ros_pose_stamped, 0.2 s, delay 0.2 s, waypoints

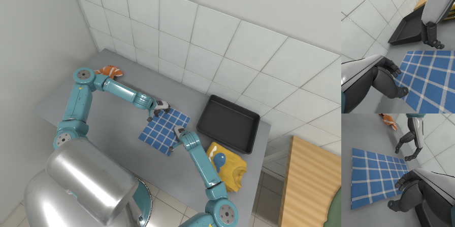R 525 36 852, -3 -8 -100, 47 88 -8, 42, tips 15 18 124, 22 75 125, 4 75 125. L 549 212 864, 1 0 -100, -99 17 -1, 43, tips 15 -18 124, 21 -76 125, 4 -75 125. Base. Camera 259 -126 1692, 35 32 -88, 77 -64 7
right_pose: {position: {x: 0.5255, y: 0.0359, z: 0.8521}, orientation: {x: -0.241, y: -0.970, z: 0.041, w: 0.007}}
right_gripper: {position: 0.0421}
right_thumb: {thumb_x: 0.0152, thumb_y: 0.0180, thumb_z: 0.1240}
right_index: {index_x: 0.0216, index_y: 0.0753, index_z: 0.1253}
right_middle: {middle_x: 0.0042, middle_y: 0.0751, middle_z: 0.1249}
left_pose: {position: {x: 0.5493, y: 0.2121, z: 0.8643}, orientation: {x: -0.644, y: 0.765, z: -0.003, w: 0.004}}
left_gripper: {position: 0.0427}
left_thumb: {thumb_x: 0.0151, thumb_y: -0.0179, thumb_z: 0.1241}
left_index: {index_x: 0.0212, index_y: -0.0758, index_z: 0.1248}
left_middle: {middle_x: 0.0043, middle_y: -0.0755, middle_z: 0.1251}
base: {forward: 0.0000, left: 0.0000, turn_left: 0.000}

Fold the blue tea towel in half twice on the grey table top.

right_pose: {position: {x: 0.5412, y: 0.0474, z: 0.8513}, orientation: {x: -0.358, y: -0.933, z: 0.029, w: 0.009}}
right_gripper: {position: 0.0424}
right_thumb: {thumb_x: 0.0150, thumb_y: 0.0175, thumb_z: 0.1240}
right_index: {index_x: 0.0215, index_y: 0.0753, index_z: 0.1252}
right_middle: {middle_x: 0.0042, middle_y: 0.0750, middle_z: 0.1250}
left_pose: {position: {x: 0.5321, y: 0.2216, z: 0.8602}, orientation: {x: -0.698, y: 0.716, z: -0.001, w: 0.000}}
left_gripper: {position: 0.0418}
left_thumb: {thumb_x: 0.0152, thumb_y: -0.0185, thumb_z: 0.1242}
left_index: {index_x: 0.0211, index_y: -0.0761, index_z: 0.1250}
left_middle: {middle_x: 0.0043, middle_y: -0.0757, middle_z: 0.1251}
base: {forward: -0.0003, left: 0.0006, turn_left: 0.000}
